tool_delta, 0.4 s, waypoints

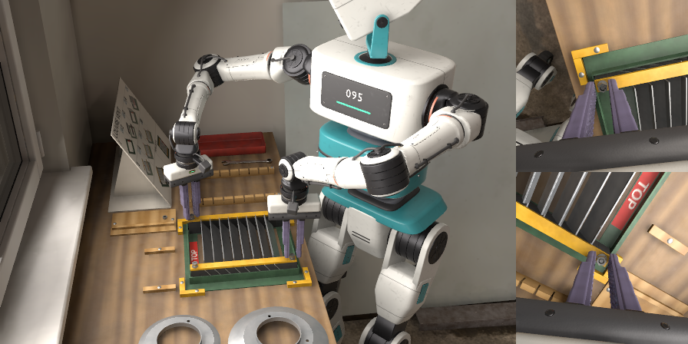R -197 1064 1528, 0 100 1, -87 0 -50, 19. L 82 1061 1346, 0 100 0, -100 0 -6, 20. Base. Camera 1135, 0 52 85, 100 1 0

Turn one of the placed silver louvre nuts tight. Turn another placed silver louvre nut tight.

R499500501500500397500 L500501503500500500500 B500500499
